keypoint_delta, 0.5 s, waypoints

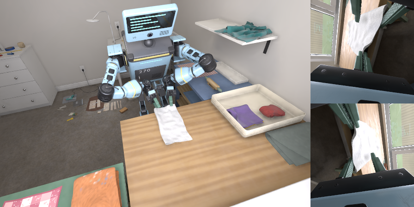R -37 706 823, 41 40 -82, 10 -91 -39, 51. L 53 705 847, 3 40 -92, -9 91 40, 3. Base. Camera 1488, -5 63 78, 100 8 0

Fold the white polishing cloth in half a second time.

R500500500505455480495546519 L500500500501496497500504501 B500500500
